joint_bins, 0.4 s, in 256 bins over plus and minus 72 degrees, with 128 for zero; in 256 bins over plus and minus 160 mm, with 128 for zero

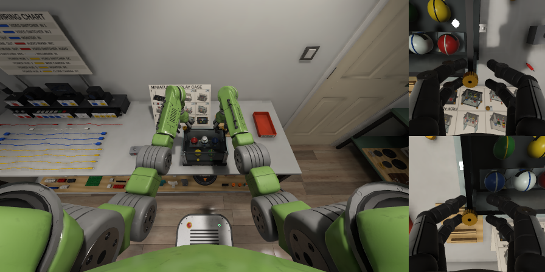R joints -10 20 52 29 45 -127 -35, 605 -109 168, 0 0 -100, 0 100 0, 30, tips 18 -23 147, 18 23 147, -18 23 146, -18 -31 148. L joints -7 20 50 33 133 129 50, 606 129 170, 0 0 -100, 0 100 0, 30, tips 18 23 146, 18 -23 146, -18 -30 148, -18 22 146. Torso joints 782. Base. Head 0 55. Camera 100 -1 819, 57 0 -82, 0 -100 0

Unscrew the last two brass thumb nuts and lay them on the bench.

131 136 122 125 126 131 123 58 128 129 128 128 128 128 128 128 128 128 128 128 126 138 119 125 130 124 133 58 128 128 128 128 130 128 128 128 128 128 128 128 128 129 128 128 128 128
